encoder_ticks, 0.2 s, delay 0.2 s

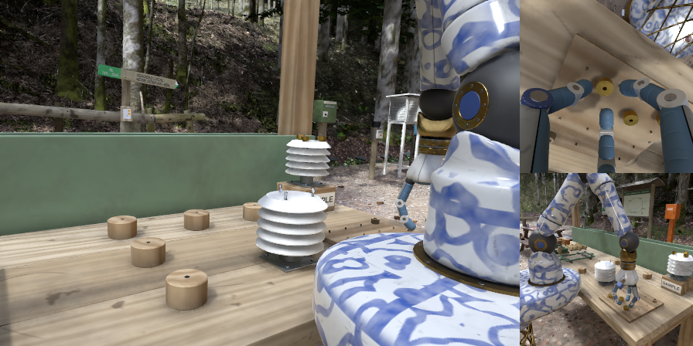R joints 24 28 -29 126 26 31 -164, 296 -275 51, 0 0 -100, -1 100 0, 36, tips 0 -26 147, 22 13 146, -22 13 146. Torso joints 521. Camera -109 438 266, 80 -57 -16, -58 -82 4
2325,2369,1721,3486,2345,2401,187,36,0,-26,147,22,13,146,-22,13,146,521

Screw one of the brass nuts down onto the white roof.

2348,2381,1746,3483,2343,2388,260,36,0,-26,147,22,13,146,-22,13,146,521
